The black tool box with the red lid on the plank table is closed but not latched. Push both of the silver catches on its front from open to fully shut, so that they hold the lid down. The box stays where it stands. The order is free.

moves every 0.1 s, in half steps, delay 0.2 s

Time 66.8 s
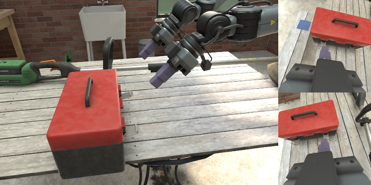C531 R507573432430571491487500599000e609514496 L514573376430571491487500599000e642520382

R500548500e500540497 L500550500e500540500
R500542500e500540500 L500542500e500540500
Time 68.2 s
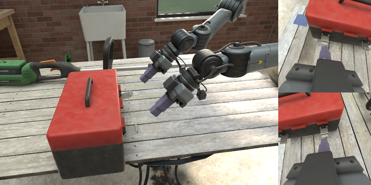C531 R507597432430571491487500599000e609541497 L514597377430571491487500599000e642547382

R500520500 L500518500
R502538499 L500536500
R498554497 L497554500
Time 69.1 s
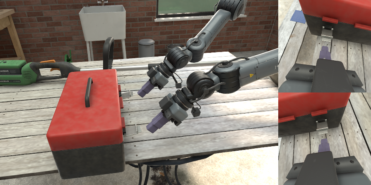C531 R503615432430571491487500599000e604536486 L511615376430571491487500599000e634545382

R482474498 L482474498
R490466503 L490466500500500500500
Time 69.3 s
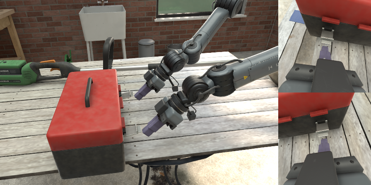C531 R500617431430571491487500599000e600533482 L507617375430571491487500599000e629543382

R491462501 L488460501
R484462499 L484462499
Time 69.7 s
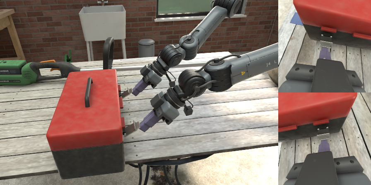C531 R497611431430571491487500599000e600534485 L504610375430571491487500599000e628543382

R476480497 L475478496
R479488495 L476486497
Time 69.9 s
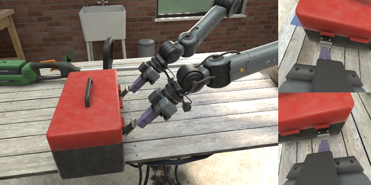C531 R495607431430571491487500599000e599533485 L502607375430571491487500599000e628542382

R482490496 L483492500
R487494499 L487496499
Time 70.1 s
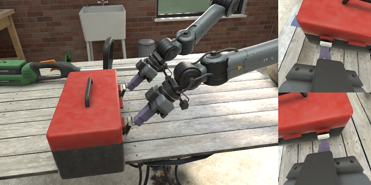C531 R492605431430571491487500599000e598532485 L500604374430571491487500599000e625542382

R493500500 L493500500
hold
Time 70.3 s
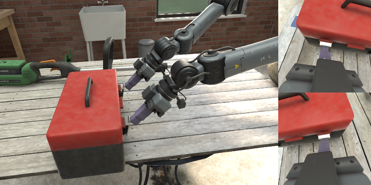C531 R490603430430571491487500599000e596531484 L497603374430571491487500599000e623541382

hold
hold
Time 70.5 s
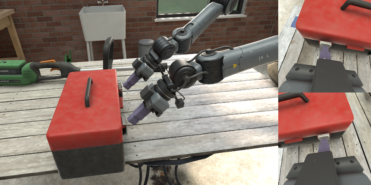C531 R489603430430571491487500599000e595530483 L496603374430571491487500599000e622540382

hold
R512496504 L512496499
R526490506497500500540 L526490501500500500540
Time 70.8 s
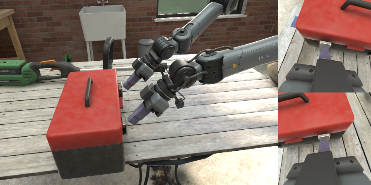C531 R489603430430571491487500599000e595530483 L497603374430571491487500599000e622540382

R545478508499500498540e538536547 L548478505500500500540
R559462507500500500540 L559462507500500500540
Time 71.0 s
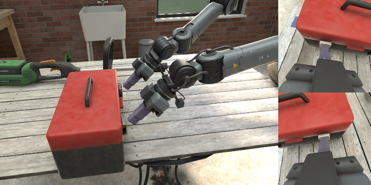C531 R490603430430571491487500599000e596531484 L497603374430571491487500599000e623541382

R566446507500500500540 L566446507500500500540
R569440507500500500540 L566438507500500500540
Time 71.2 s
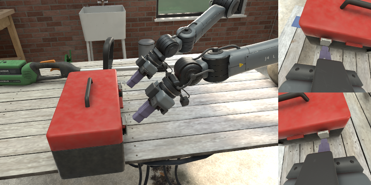C531 R494601431430571490487501599000e600535489 L502601375430571491487500599003e629543382

R561440506500502500540 L561442506500500500540
R548452505500502500540 L548452505500500500540
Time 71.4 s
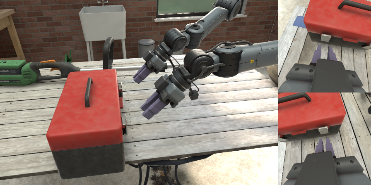C531 R502595432430571490487501599019e606539495 L509595376430571491487500599032e638546382

R526470501501500502540 L525470504500500500533
R507492503501500502532 L506490501
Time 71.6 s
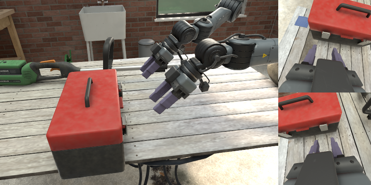C531 R509588433430571490487501599048e610542500 L516588377430571491487500599061e645547381

hold
hold
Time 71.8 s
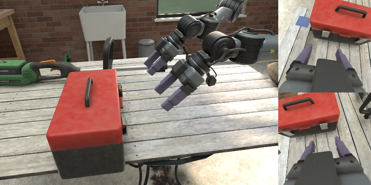C531 R513585433430571491487501599077e611542503 L520585377430571491487500599089e649548381

hold
hold
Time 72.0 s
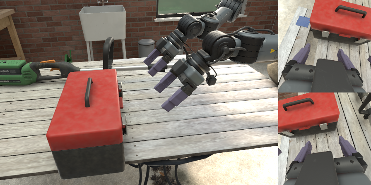C531 R512585433430571491487501599094e611542503 L520584377430571491487500599094e649548381

hold
hold
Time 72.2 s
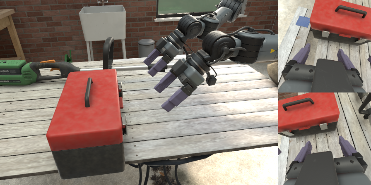C531 R512585433430571491487501599094e611542503 L520584377430571491487500599094e649548381

hold
hold
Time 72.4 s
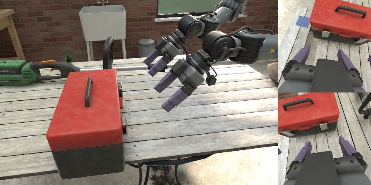C531 R512585433430570491487500599094e611542503 L520584377430571491487500599094e649548381

hold
hold
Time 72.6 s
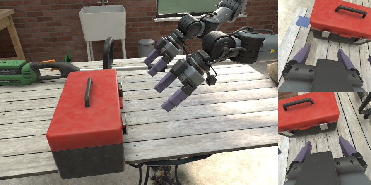C531 R512585433430571491487500599094e611542503 L520584377430571491487500599094e649548381

hold
hold
